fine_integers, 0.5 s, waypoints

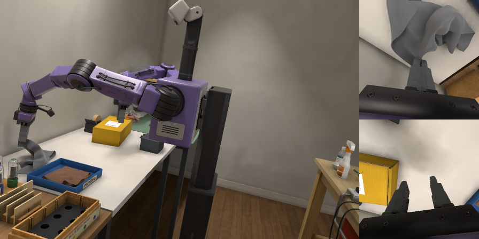R 378 -170 181, 0 0 -100, -52 86 0, 44. L 666 178 104, 12 4 -99, -43 90 -2, 2. Base. Camera -146 1205 554, 15 -96 -22, -97 -19 17
37795,-16982,18129,-8446,30218,5,4351,66631,17759,10388,-6603,29481,149,239,0,0,0

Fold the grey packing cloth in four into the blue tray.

37786,-16971,18142,-8443,30211,-1,4351,64268,15172,20288,-7303,29037,-432,268,3,0,-3
